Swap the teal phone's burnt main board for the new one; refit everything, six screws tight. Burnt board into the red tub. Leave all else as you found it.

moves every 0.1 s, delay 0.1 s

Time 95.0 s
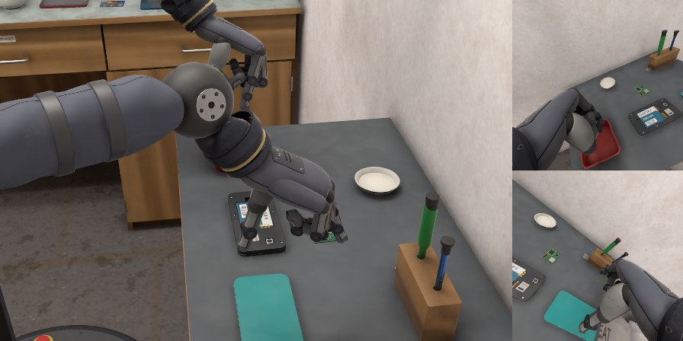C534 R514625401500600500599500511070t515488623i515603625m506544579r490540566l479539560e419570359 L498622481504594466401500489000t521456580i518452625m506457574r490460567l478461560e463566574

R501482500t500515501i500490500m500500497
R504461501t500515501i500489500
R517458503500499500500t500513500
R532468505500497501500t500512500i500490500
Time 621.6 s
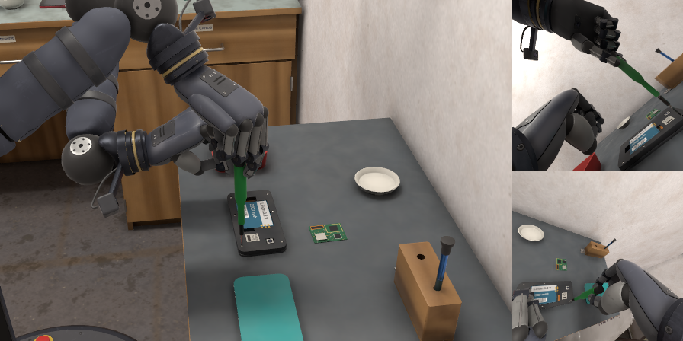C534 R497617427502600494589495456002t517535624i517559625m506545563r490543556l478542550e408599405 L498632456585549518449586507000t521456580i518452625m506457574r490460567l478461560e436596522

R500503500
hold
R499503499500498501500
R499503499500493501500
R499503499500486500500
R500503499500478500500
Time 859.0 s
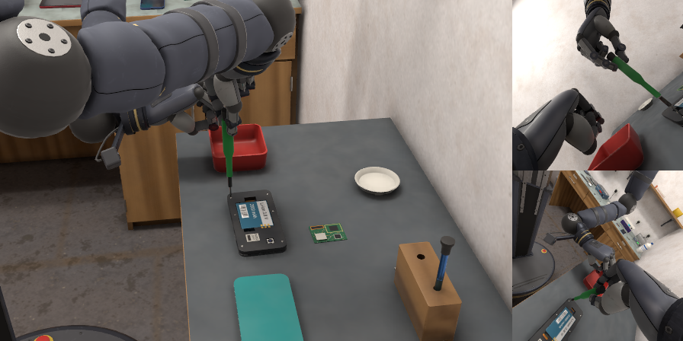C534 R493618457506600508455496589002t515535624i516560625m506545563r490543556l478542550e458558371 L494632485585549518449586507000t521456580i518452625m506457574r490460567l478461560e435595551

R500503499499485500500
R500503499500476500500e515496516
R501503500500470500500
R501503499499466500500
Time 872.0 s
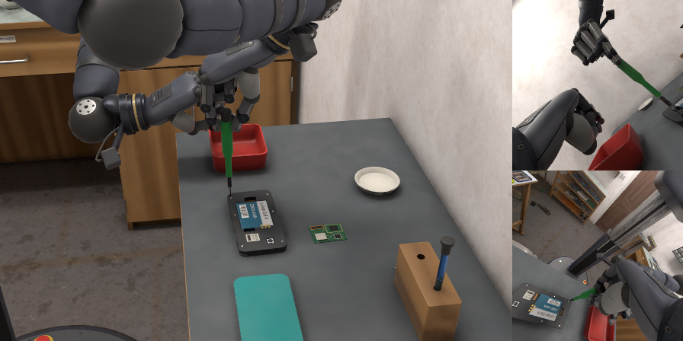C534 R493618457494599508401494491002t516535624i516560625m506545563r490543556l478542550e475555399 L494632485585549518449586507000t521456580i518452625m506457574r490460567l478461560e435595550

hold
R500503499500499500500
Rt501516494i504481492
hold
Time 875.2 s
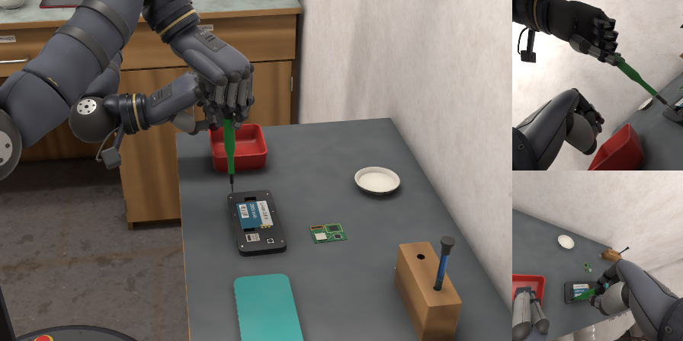C534 R493616456502600491590494456003t515534624i516558625m506545563r490543556l478542550e425597409 L494632485585549518449586507000t521456580i518452625m506457574r490460567l478461560e435595550

R499501500
hold
hold
hold
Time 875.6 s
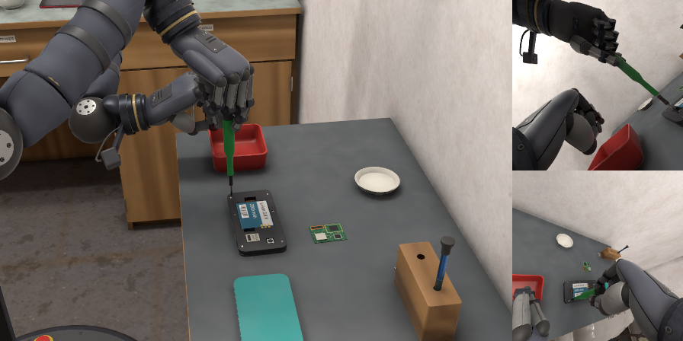C534 R493617456501600490589494456003t515534624i516558625m506545563r490543556l478542550e425597410 L494632485585549518449586507000t521456580i518452625m506457574r490460567l478461560e435595550

hold
R499500500
R499501500
R499502500
R499502500
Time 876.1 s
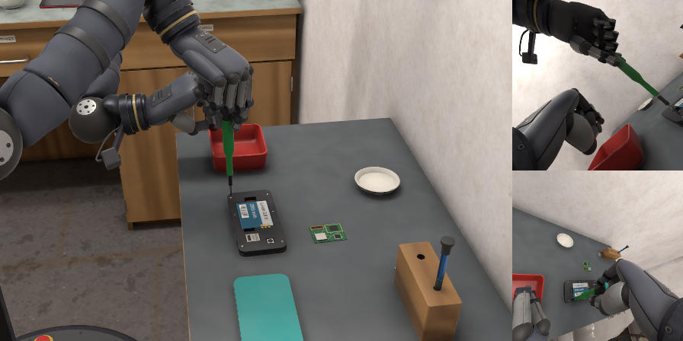C534 R493617456501600490590494456003t515534624i516558625m506545563r490543556l478542550e425597410 L494632485585549518449586507000t521456580i518452625m506457574r490460567l478461560e435595550

R499502500
hold
hold
R500499500
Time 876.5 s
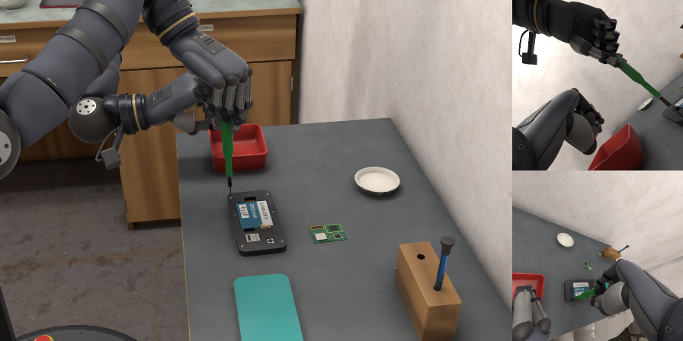C534 R493618456502600490590494456003t515534624i516558625m506545563r490543556l478542550e425597410 L494632485585549518449586507000t521456580i518452625m506457574r490460567l478461560e435595550

R501497500t504519494i503483493
hold
R500500500
R499502500
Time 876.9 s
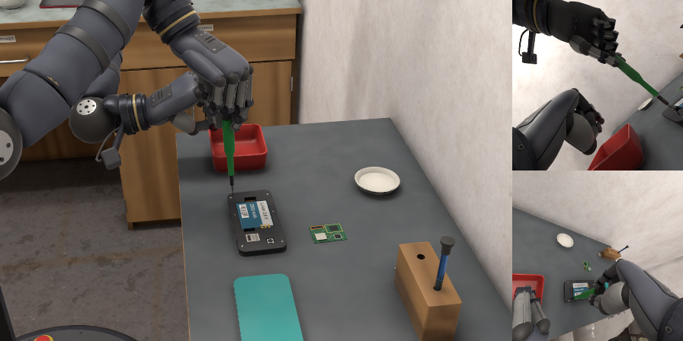C534 R493617456501600490590494456003t517534624i516559625m506545563r490543556l478542550e425597410 L494632485585549518449586507000t521456580i518452625m506457574r490460567l478461560e435595550

hold
R500502500
hold
Rt501518493i503482493
hold
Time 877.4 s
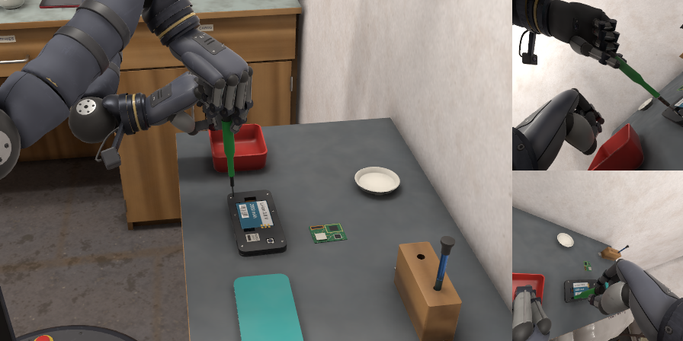C534 R493618456502600490590494456003t517534624i516559625m506545563r490543556l478542550e425597410 L494632485585549518449586507000t521456580i518452625m506457574r490460567l478461560e435595550

hold
R500499499
R500496500
hold
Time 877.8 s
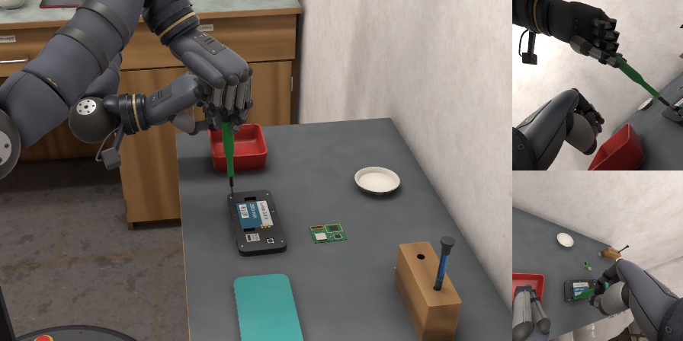C534 R493617456501600490590494456003t517534624i516559625m506545563r490543556l478542550e425597410 L494632485585549518449586507000t521456580i518452625m506457574r490460567l478461560e435595550

R500499500
hold
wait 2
Rt500518494
hold
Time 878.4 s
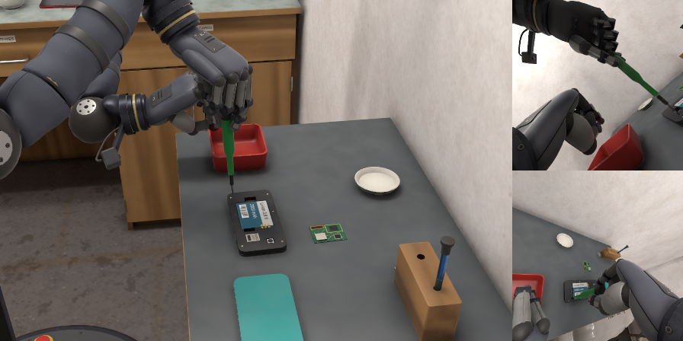C534 R493617456501600490590494456003t517534624i516559625m506545563r490543556l478542550e425597410 L494632485585549518449586507000t521456580i518452625m506457574r490460567l478461560e435595550

hold
hold
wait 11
R501499500501500501500
R503499499501500503500
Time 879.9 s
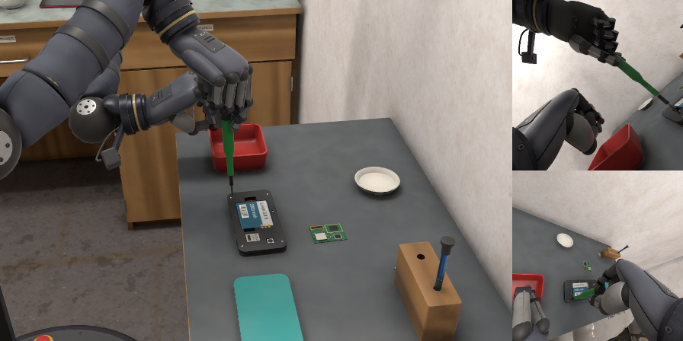C534 R493617456501600490590494456003t516534624i516559625m506545563r490543556l478542550e425597410 L494632485585549518449586507000t521456580i518452625m506457574r490460567l478461560e435595550

R502500499
R501501500
hold
hold
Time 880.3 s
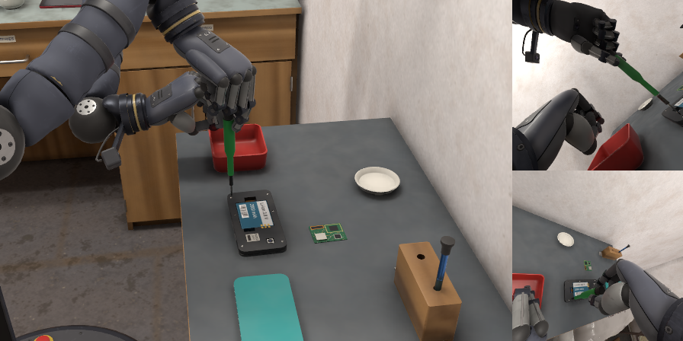C534 R493617456499600491590497456003t516534624i516559625m506545563r490543556l478542550e426597410 L494632485585549518449586507000t521456580i518452625m506457574r490460567l478461560e435595550

hold
R499500500
R499501500
R499502499
R499502499
R500502500
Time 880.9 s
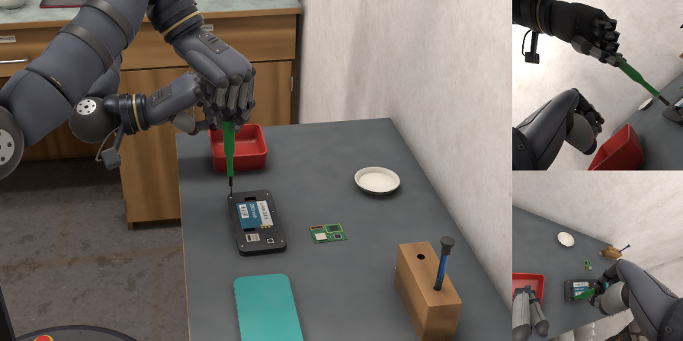C534 R493617456499600491590497456003t516534624i516559625m506545563r490543556l478542550e425597410 L494632485585549518449586507000t521456580i518452625m506457574r490460567l478461560e435595550

hold
hold
hold
R500499500
R500497500
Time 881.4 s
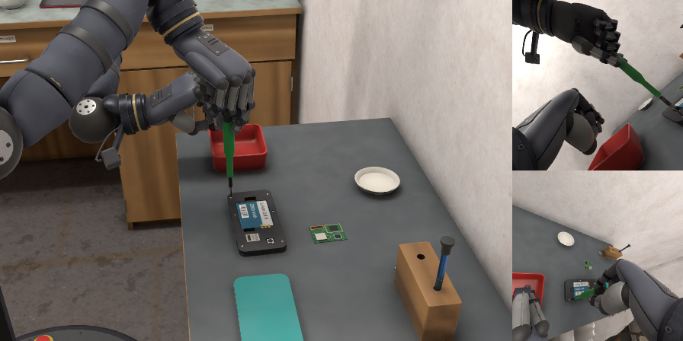C534 R493617456499600491590497456003t516534624i516559625m506545563r490543556l478542550e425597410 L494632485585549518449586507000t521456580i518452625m506457574r490460567l478461560e435595550

hold
R500500500
R499502500
R499502500
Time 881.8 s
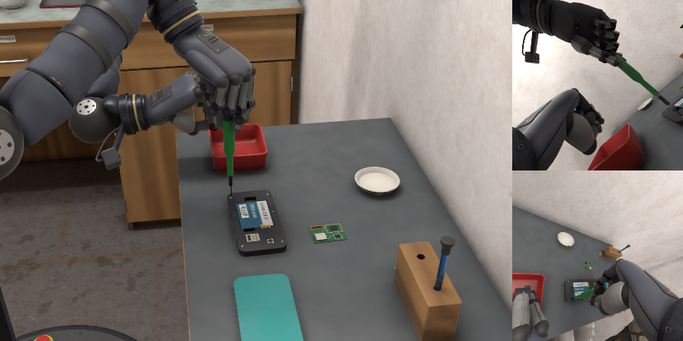C534 R493617456499600491590497456003t516534624i516559625m506545563r490543556l478542550e425597410 L494632485585549518449586507000t521456580i518452625m506457574r490460567l478461560e435595550

R500501500t500519493
R500501500
Re503499498
R500501500
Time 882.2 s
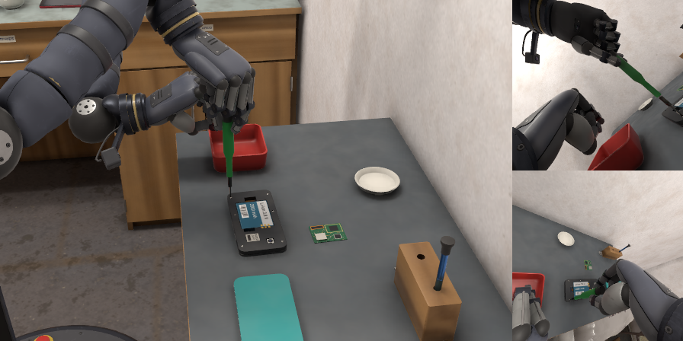C534 R493618456499600491590497456003t514534624i516559625m506545563r490543556l478542550e426597410 L494632485585549518449586507000t521456580i518452625m506457574r490460567l478461560e435595550

hold
hold
R500498500
R500496500
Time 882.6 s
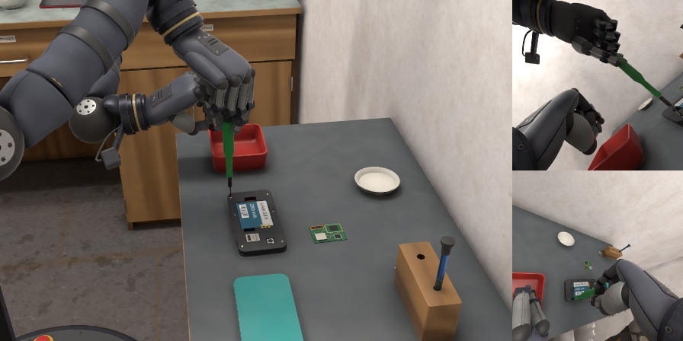C534 R493618456499600491590497456003t514534624i516559625m506545563r490543556l478542550e426597410 L494632485585549518449586507000t521456580i518452625m506457574r490460567l478461560e435595550

hold
hold
Rt503518494
hold
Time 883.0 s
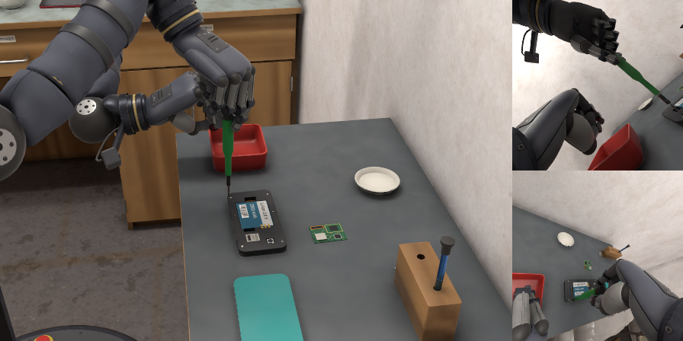C534 R493617456499600491590497456003t514534624i516559625m506545563r490543556l478542550e426597410 L494632485585549518449586507000t521456580i518452625m506457574r490460567l478461560e435595550

hold
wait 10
R501500500t503519493
R502500500
R501501500
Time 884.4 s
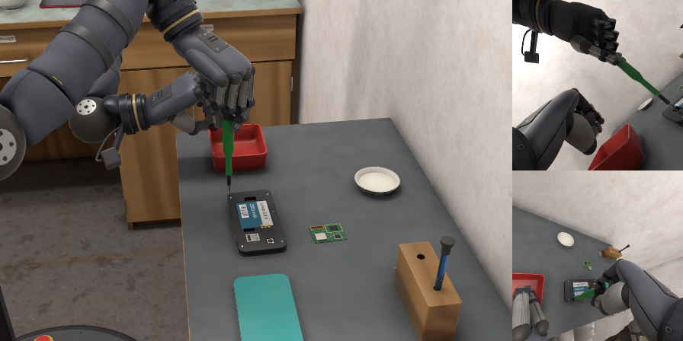C534 R493617456499600491590497456003t515534624i516559625m506545563r490543556l478542550e426597410 L494632485585549518449586507000t521456580i518452625m506457574r490460567l478461560e435595550

hold
R500502500
R500502500
R500502500
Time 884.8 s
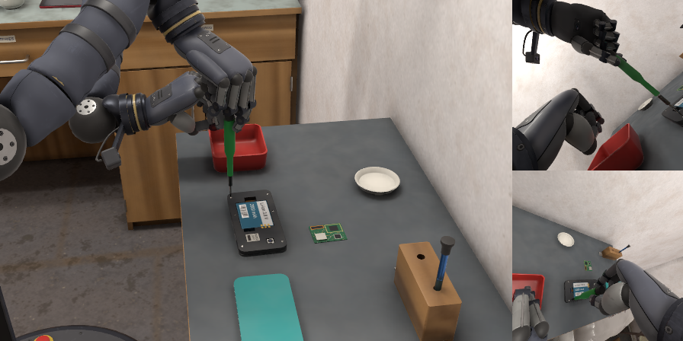C534 R494617456499600491590497456003t515534624i516559625m506545563r490543556l478542550e426597410 L494632485585549518449586507000t521456580i518452625m506457574r490460567l478461560e435595550

hold
R500501500
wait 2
R500502500
hold
R499503500t504518493
R499503500500499501500
R499503500500493501500
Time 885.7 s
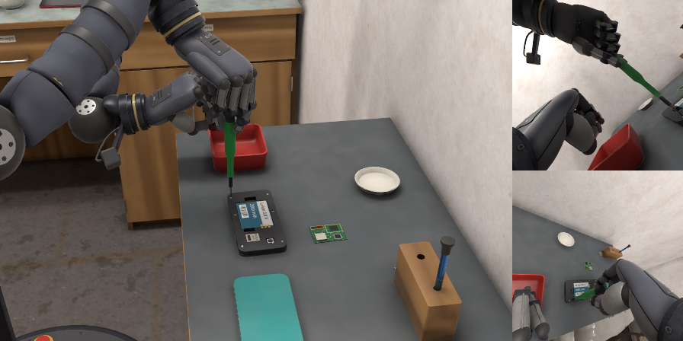C534 R494618456499600491590497456002t515534624i516559625m506545563r490543556l478542550e426597410 L494632485585549518449586507000t521456580i518452625m506457574r490460567l478461560e435595550

R500503499500486500500
R499503499500477500500
R499503499500470500500
R499503500500466501500e503488458
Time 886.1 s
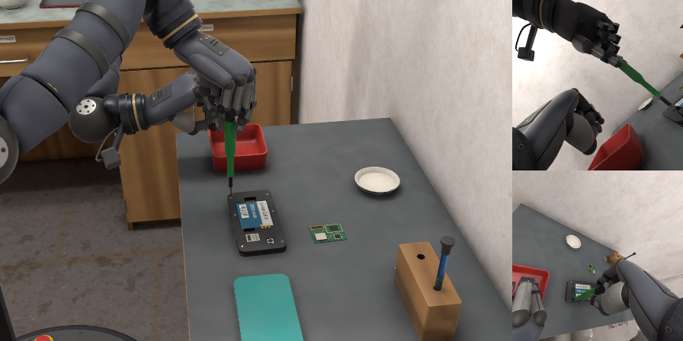C534 R494618456501600491596497474002t517534624i516559625m506545563r490543556l478542550e425596404 L494632485585549518449586507000t521456580i518452625m506457574r490460567l478461560e435595550

R499503500500465501500
R499503500500466501500
R499503500501466500500
R499503500501465500500t500518494
